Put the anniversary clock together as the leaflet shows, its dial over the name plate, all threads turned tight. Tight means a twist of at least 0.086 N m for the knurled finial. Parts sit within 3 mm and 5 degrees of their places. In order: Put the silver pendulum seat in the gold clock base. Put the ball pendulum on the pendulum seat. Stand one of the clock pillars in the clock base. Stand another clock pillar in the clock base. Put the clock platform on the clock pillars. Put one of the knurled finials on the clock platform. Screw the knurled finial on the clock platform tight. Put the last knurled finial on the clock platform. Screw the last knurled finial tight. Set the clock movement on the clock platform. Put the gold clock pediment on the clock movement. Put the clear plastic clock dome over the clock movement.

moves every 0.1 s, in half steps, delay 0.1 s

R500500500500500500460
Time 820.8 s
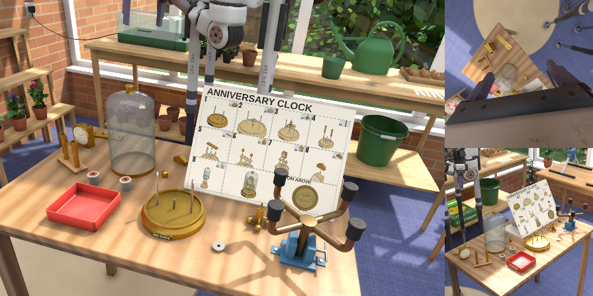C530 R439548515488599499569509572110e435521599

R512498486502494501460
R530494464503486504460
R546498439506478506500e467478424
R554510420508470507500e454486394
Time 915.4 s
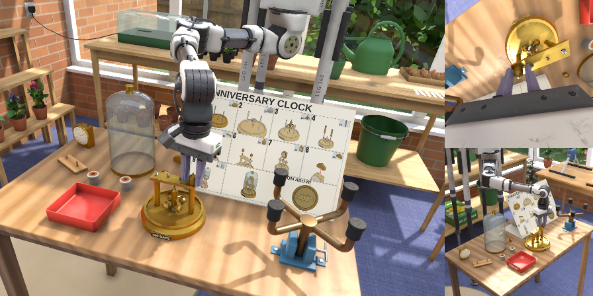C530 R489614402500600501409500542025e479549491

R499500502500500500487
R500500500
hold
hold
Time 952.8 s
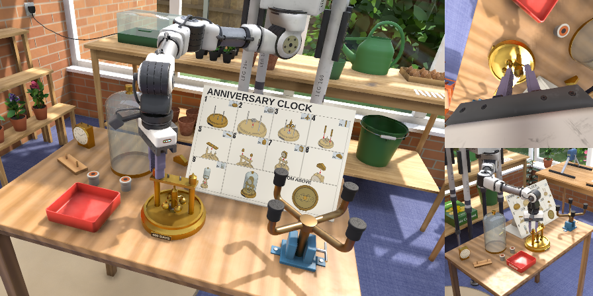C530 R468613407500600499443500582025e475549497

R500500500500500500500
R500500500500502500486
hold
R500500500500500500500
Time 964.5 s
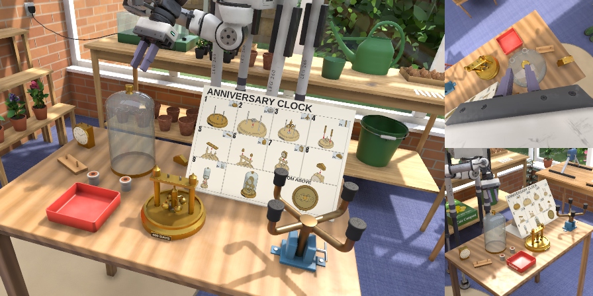C530 R442566462464579451419500559025e421537568

R501498498499500502500 B508472470
B507478476
R503500499 B505484483
B503491491
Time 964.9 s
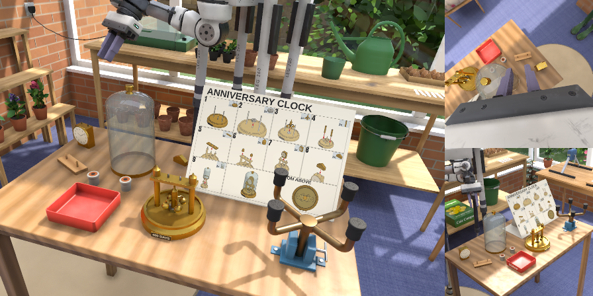C530 R417566477459579454425500566025e406537585

hold
hold
hold
hold
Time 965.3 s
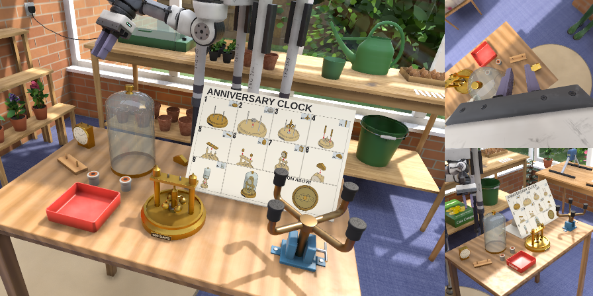C530 R413566479458579454426500567025e404537588

hold
R489524503499494502540
R478552506496490503540
R471576511496486503540
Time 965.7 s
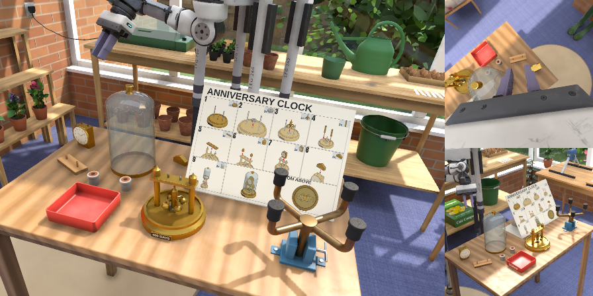C530 R412568480459578454425499566025e404538589

R469590515496484503540
R469596515494484503528e518578561
R469596515494482503500
R470596517494482503500
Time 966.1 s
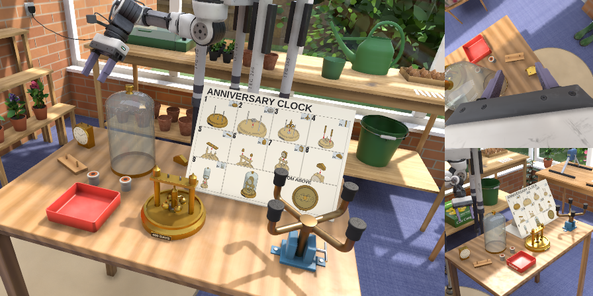C530 R406586482462576447418500558073e406554600

R471596518494482503500
R479592518494484503500
R481584517496486503500
R488570514497490501500
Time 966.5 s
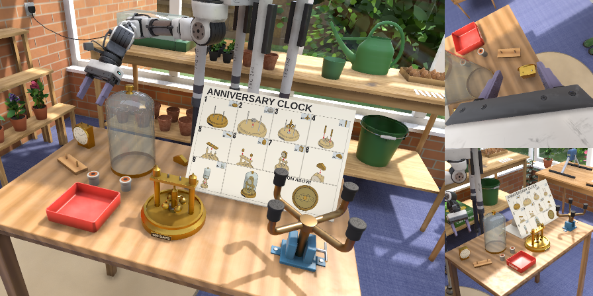C530 R400606486468572439412500547073e413569611

R493554508497494501500
R497534505
R498518503
R500506500
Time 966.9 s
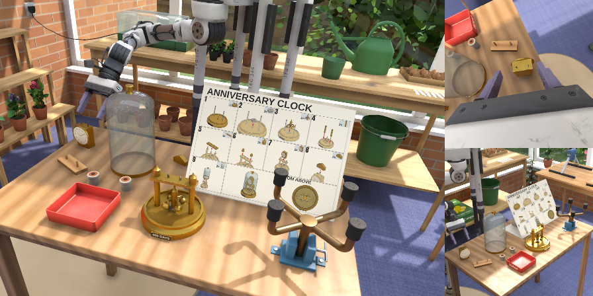C530 R398618487470571436409500542073e418575615

hold
R500500500
hold
R500500500
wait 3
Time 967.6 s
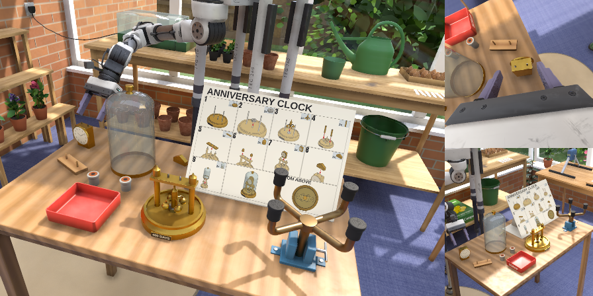C530 R398619488470571436409500542073e418576615

R495516497500504500500
R489532491500510500500
R487540486
R488538484500504500500
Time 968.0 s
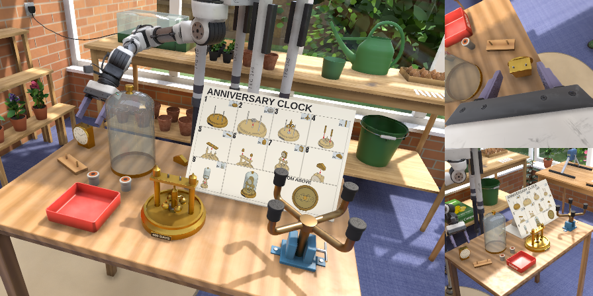C530 R397623486468571437411500546073e418579614

R490534485
R492530486502500501460
R494522490500500500460
R497512494499500502460
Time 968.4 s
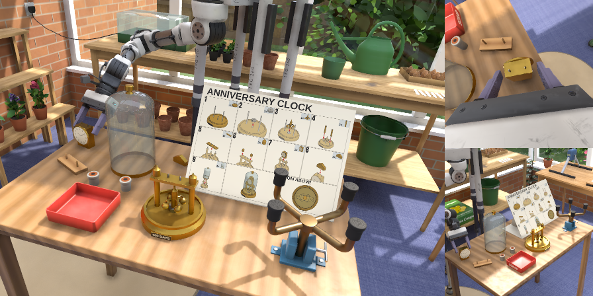C530 R395630483467571438411500546073e417583610

R499504497500500500460
R500502500500500500460
R500500500500500500490
R500500500500500500490
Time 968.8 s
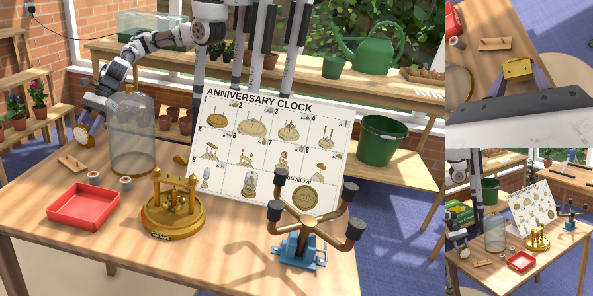C530 R394631483467571437411500547050e417584609

R500500500500500500490
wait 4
R503476495e494492494
R507452488e486482488
R518430469503498499500e469470466
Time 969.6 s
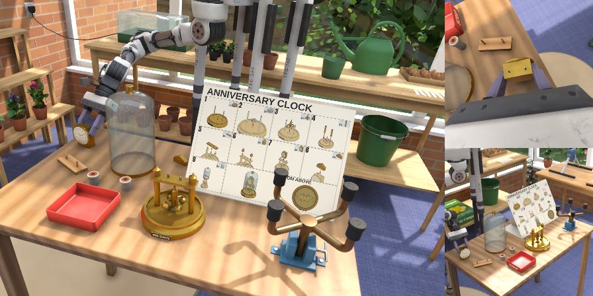C530 R394630482467571437412500547050e417584609

R526422450
R531418437503496499500
R533420434504496497500
R532422431504496497500
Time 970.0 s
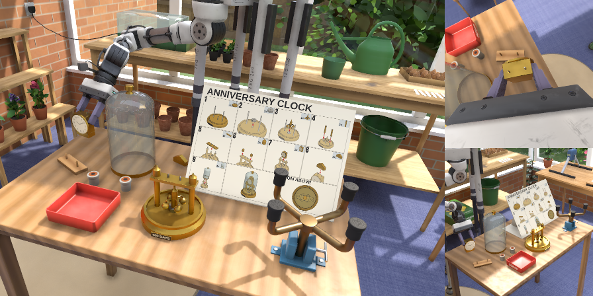C530 R399614473469572439411500545050e408577599

R533426429504496497500
R534430427504496497500
R537432427503494499500
R542436425503494499500
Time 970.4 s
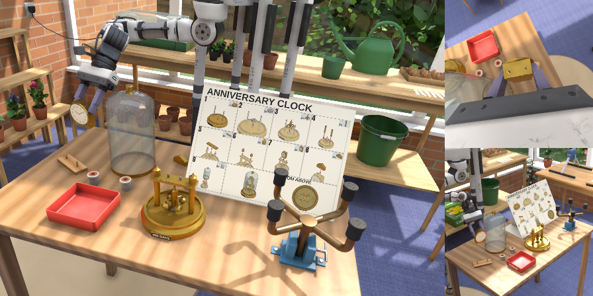C530 R406599458472575440409500542050e400566580

R549440425503494499500
R557448424503492499500
R563456425503492499500
R571466427500492500500
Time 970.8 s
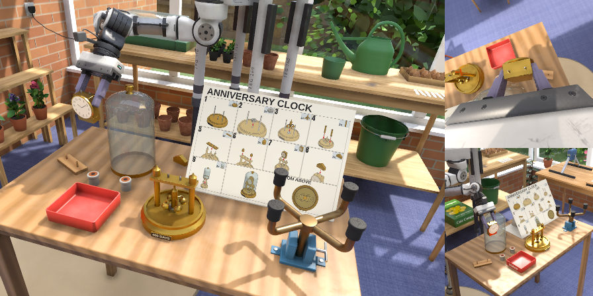C530 R416587442476577441407500538050e398557559

R578474431497494501500
R583482434497494501500e520482412
R587488439497492501500e524480417
R590496443495492502500
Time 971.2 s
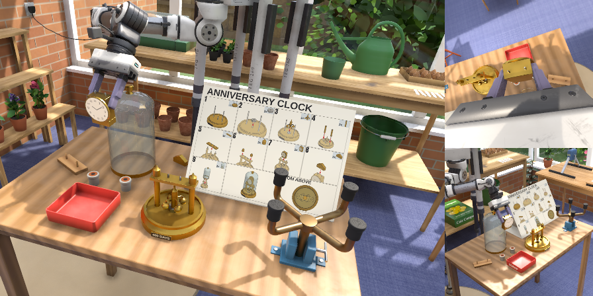C530 R432581427479577440406500533050e401552539

R592502446495494502500
R593508449495494502500
R594512452493494501500
R595518455492494502500
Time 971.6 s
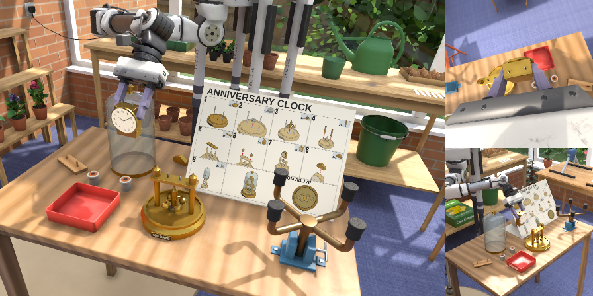C530 R451582415481575437404500529050e408551522

R594524456492496502500
R587532460495496502500
R574540466495496502500e539514446
R552542477
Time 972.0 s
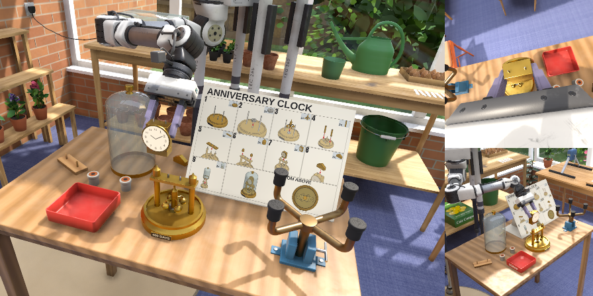C530 R470587406482572433403500525050e417554507

R532540488496498500500
R516530495
R505516498
R502506501
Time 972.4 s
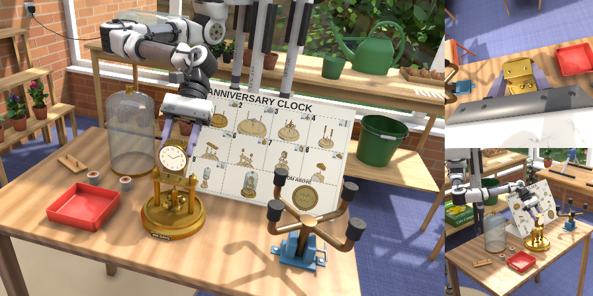C530 R478596402483570431403500524050e421558502

hold
R500498500
hold
hold
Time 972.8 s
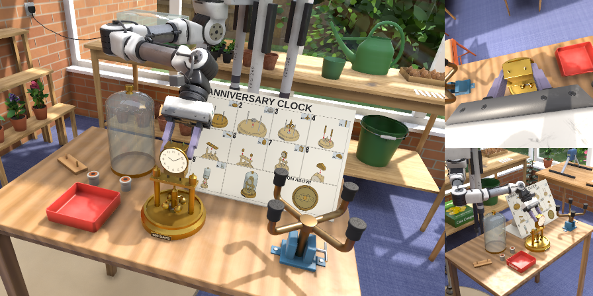C530 R479597402483570431403500524050e422558502

hold
hold
hold
hold
R502498501
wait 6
R495506504
R492516509502500501500
R493518508
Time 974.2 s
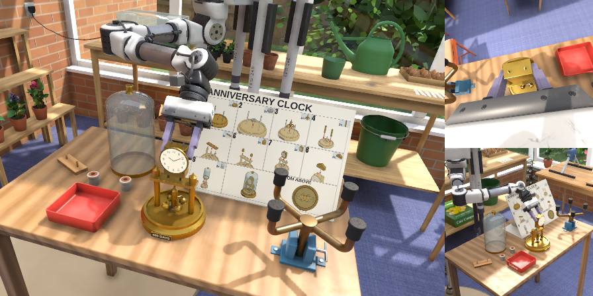C530 R479597402483570431403500524050e421558502

R498514503
R499510502
R500508500
hold
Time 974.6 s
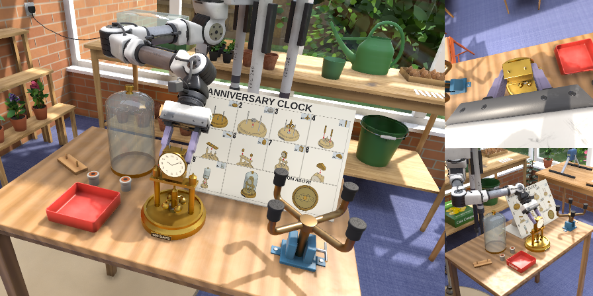C530 R478601403483571432403499524050e421560503

hold
hold
R500504500
R500508500
R500508500
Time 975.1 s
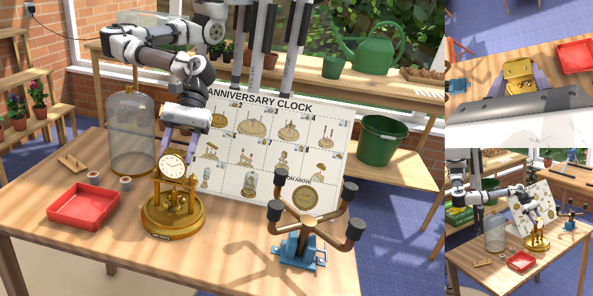C530 R478602403483571432403499524050e421560503

R500508500
hold
hold
R500510500502500501510
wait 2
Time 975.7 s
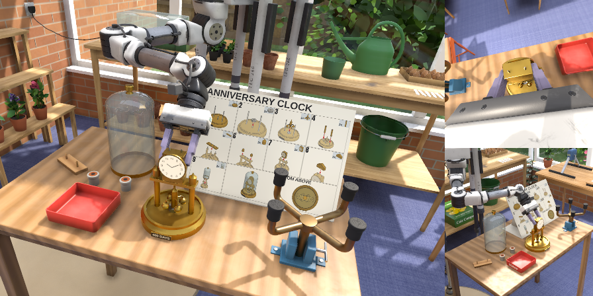C530 R478602403483571431403500524050e421561503

hold
R499502497500500500500
R500498500
R502484508
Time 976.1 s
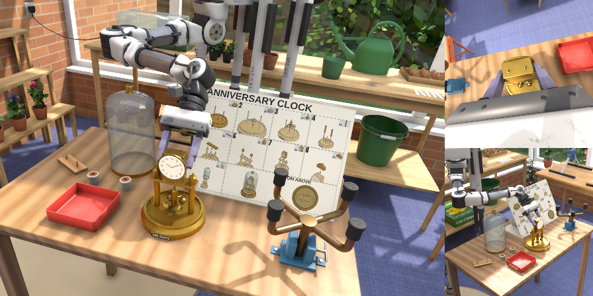C530 R478603403483571432403500524060e421562503

R504460521
R505436535500500500512
R506426550503500499500
R504430566507502499500
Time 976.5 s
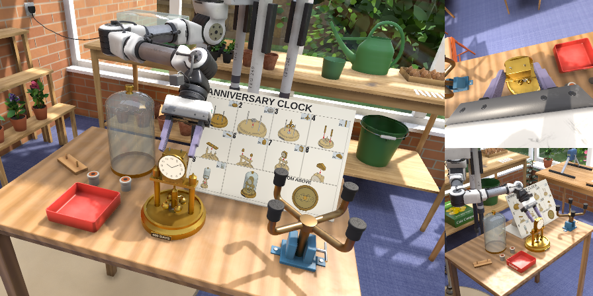C530 R478596407483571431403500524060e419558504

R500444585513504498500
R494458600516506495500e475466536
R486468607522508494500e471470543
R481480611525510493500e473480544
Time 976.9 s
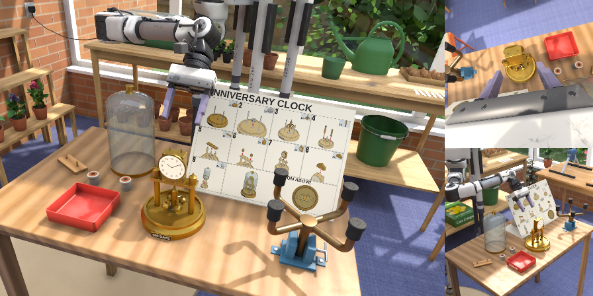C530 R479583424483576437403500526072e415550510

R477492613527512492500e471488548
R471510612527514492500
R468526610526514490500
R468548601524514490500e470526561
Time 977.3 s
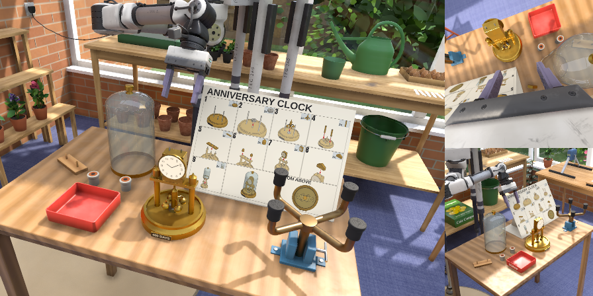C530 R474581447483586453406500534072e409547520

R469566588520516493500e472502567
R477584570514518496500e478502554
R487596552505518498500e487522536
R499604534496514503500
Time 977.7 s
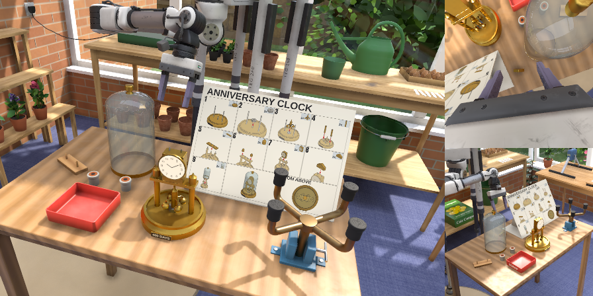C530 R468594466483593466410500544072e403550534

R508606518487512507500
R521602507480510512500
R532596500476510514500
R535582495475508516500
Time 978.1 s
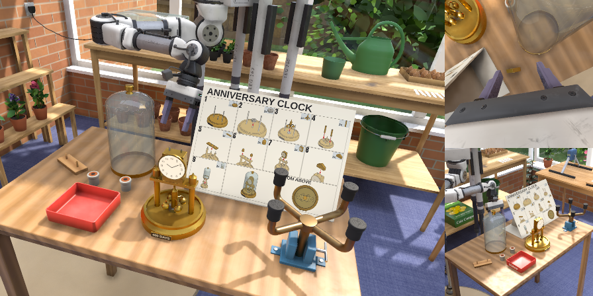C530 R470616471476589461415500553072e403560533

R533562494476506514500
R528542495482502511500
R518526496489502508500
R508514498493500505500
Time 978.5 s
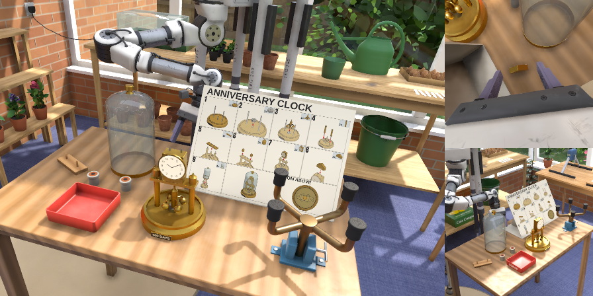C530 R477630470465579449417500556072e410569519

R503506499
R500500500500500500500
hold
R500500500
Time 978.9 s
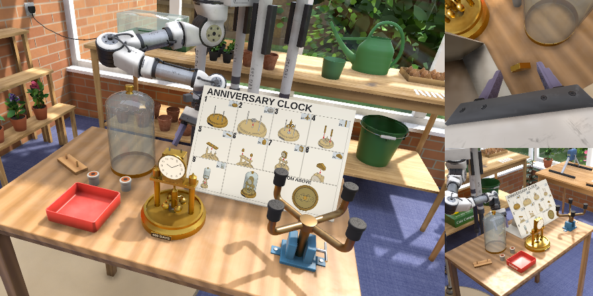C530 R478632470464576447418500557072e412570516

hold
hold
hold
R493518492
R487536483500498500500
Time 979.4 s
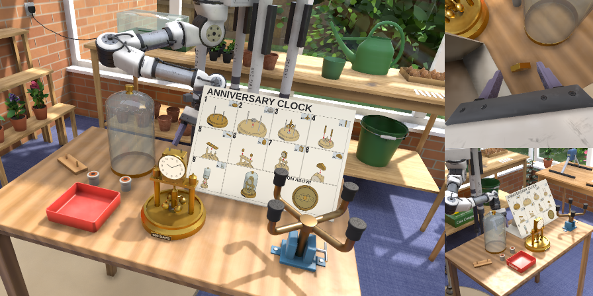C530 R478632469464577447418500557072e412570516

R485542482
R488536484500500500460
R492526489500500500460
R497516494500500500460
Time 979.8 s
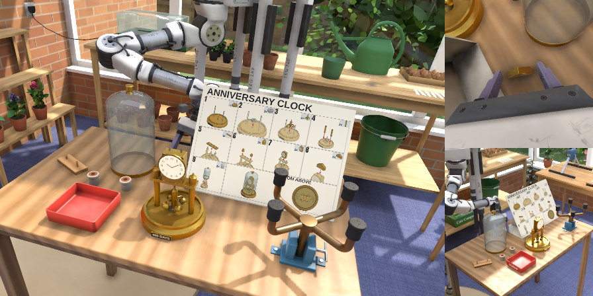C530 R475640466464577447417500556072e412572518

R499508497
R500502500500500500460
R497502501500500500460
R497502501500500500490
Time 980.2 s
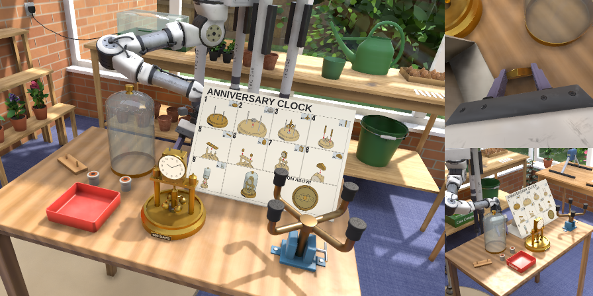C530 R475642465464576447417500556050e412573517

R498502499502500501490
R500502500502500501490
hold
hold
hold
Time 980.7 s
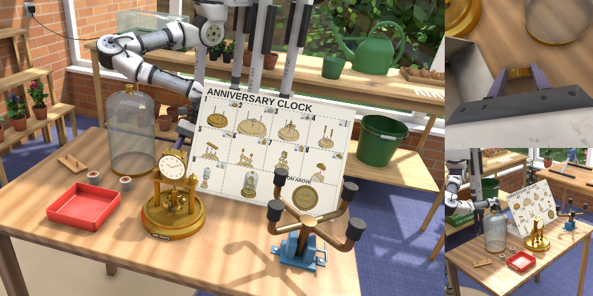C530 R475642465464577447417500556050e412572518

hold
R497476501503498499500
R495448502504494497500
R488424505510486494500
R482414508517476491500
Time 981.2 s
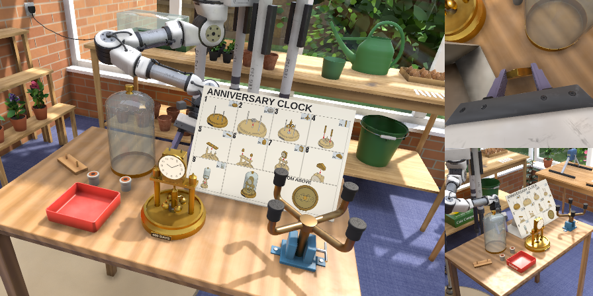C530 R474635466467578447416500554050e410569519

R479408509520470488500
R480404507521468491500
R484398500517468494500
R490394490515472494500
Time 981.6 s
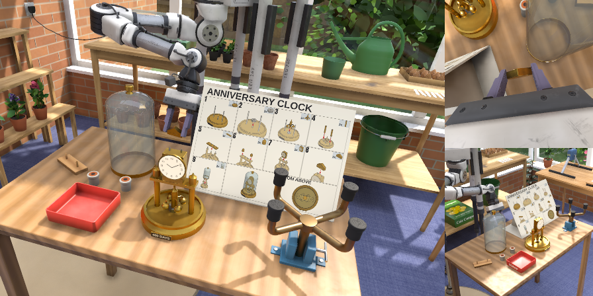C530 R470615467483587454406499534050e403550535

R499396474506478497500
R506400457500482500500
R514414434492490502500
R521428418485496503500
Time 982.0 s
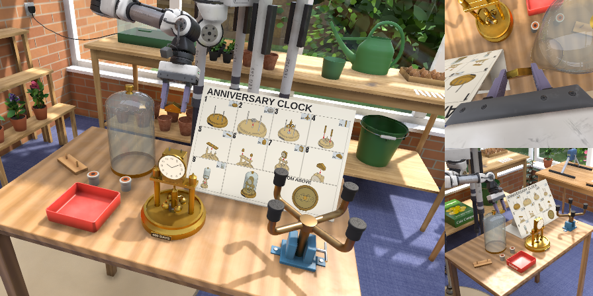C530 R470593461491589455402500519050e403537541

R526448402482502504500
R523464394482504504500
R522478388482506504500
R519492389483506502500
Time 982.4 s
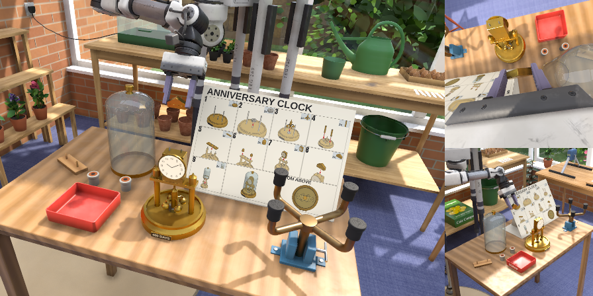C530 R474583440488583445402500520050e408533527

R517504392487506502500e540506426
R511516398489504503500e536510436
R508522417492502502500
R504526440495502502500
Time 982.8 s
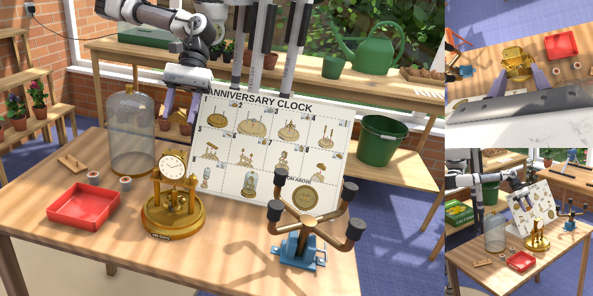C530 R478584418485578439403500524050e416534512

R501522466
R500518484
R500510496
hold
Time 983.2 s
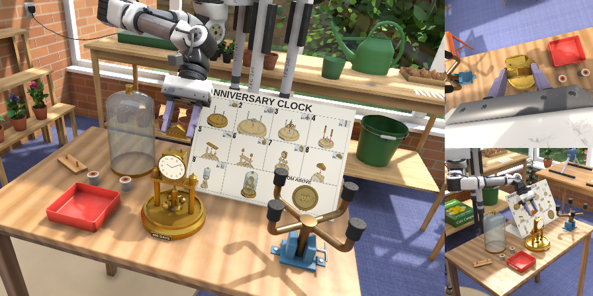C530 R478589411484577438403500524050e420538507

hold
hold
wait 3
R499502481500498500500
R500504463
